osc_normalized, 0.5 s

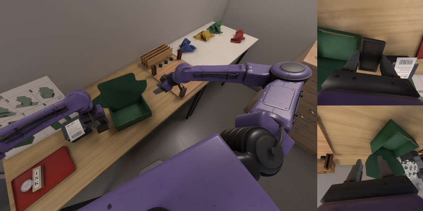R 519 -229 169, 45 45 -77, -68 73 3, 46. L 478 134 123, -1 1 -100, -3 100 1, 58. Base. Camera 112 -31 695, 48 -24 -85, -45 -89 0

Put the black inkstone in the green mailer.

[0.000, 0.000, 0.000, 0.000, 0.000, 0.000, 0.01, 0.223, -0.698, -0.048, 0.000, 0.000, 0.000, -0.13, 0.000, 0.000, 0.000]
